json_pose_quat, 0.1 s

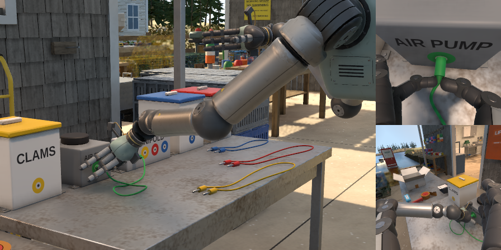R 503 -61 1246, 44 89 -7, 89 -45 -5, 126, tips 0 -75 145, 23 74 147, 0 74 147, -23 74 147. L 800 141 845, 69 14 -71, 6 -99 -14, 3, tips 0 12 127, 23 -86 142, 0 -8 131, -23 -90 140. Base. Camera -323 1404 1286, 53 -83 -17, -84 -54 0
{"right": {"position": [0.503, -0.061, 1.246], "rotation": [0.373, -0.632, -0.369, -0.570], "gripper": 0.126, "thumb": [0.000, -0.075, 0.145], "index": [0.023, 0.074, 0.147], "middle": [0.000, 0.074, 0.147], "ring": [-0.023, 0.074, 0.147]}, "left": {"position": [0.800, 0.141, 0.845], "rotation": [0.074, -0.924, -0.001, -0.376], "gripper": 0.003, "thumb": [0.000, 0.012, 0.127], "index": [0.023, -0.086, 0.142], "middle": [0.000, -0.008, 0.131], "ring": [-0.023, -0.090, 0.140]}, "base": [0.000, 0.000, 0.000]}

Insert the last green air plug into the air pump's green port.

{"right": {"position": [0.502, -0.061, 1.246], "rotation": [0.373, -0.632, -0.370, -0.570]}, "left": {"position": [0.797, 0.142, 0.845], "rotation": [0.075, -0.924, -0.004, -0.375], "gripper": 0.000, "thumb": [0.000, -0.007, 0.113], "index": [0.023, -0.089, 0.140], "middle": [0.000, 0.025, 0.101], "ring": [-0.023, -0.089, 0.140]}}
